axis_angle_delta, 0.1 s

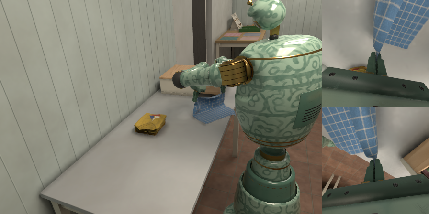R 517 -129 903, 9 -18 -98, 100 0 9, 2. L 521 109 903, 9 24 -97, -100 3 -8, 2. Base. Camera -650 942 1558, 81 -40 -43, -48 -87 -9

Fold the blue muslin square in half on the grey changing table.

right position: -1.5 -0.1 -0.7; rotation: 0.09 -1.00 -0.01 2.3; gripper: 0.5
left position: -1.7 0.0 -0.6; rotation: -0.15 -0.99 -0.01 2.5; gripper: 0.5
base: 0.0 0.0 0.0
